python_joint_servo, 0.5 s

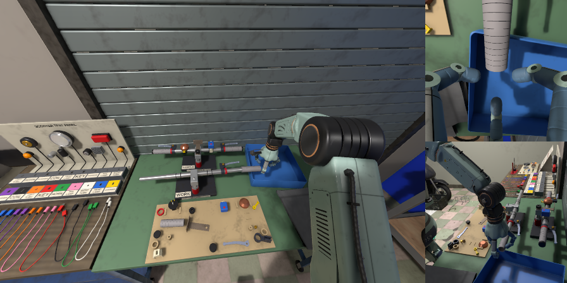R joints 10 39 81 4 52 14, 568 -94 125, 2 2 -100, 90 -43 1, 49, tips 0 -32 134, 28 16 134, -28 17 134. Torso joints 279. Base. Camera 58 208 740, 77 -2 -64, -3 -100 0
arm.servo_j([0.171, 0.679, 1.409, 0.062, 0.907, 0.237])
arm.gripper.move(0.049)
arm.move_thumb(0.000, -0.032, 0.134)
arm.move_index(0.028, 0.016, 0.134)
arm.move_middle(-0.028, 0.017, 0.134)
torso.move(0.279)
base.move(0.000, 0.000, 0.000)

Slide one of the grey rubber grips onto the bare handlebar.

arm.servo_j([0.153, 0.660, 1.406, 0.020, 0.932, 0.282])
arm.gripper.move(0.050)
arm.move_thumb(0.000, -0.033, 0.134)
arm.move_index(0.028, 0.017, 0.134)
arm.move_middle(-0.028, 0.018, 0.134)
base.move(0.000, 0.000, 0.001)
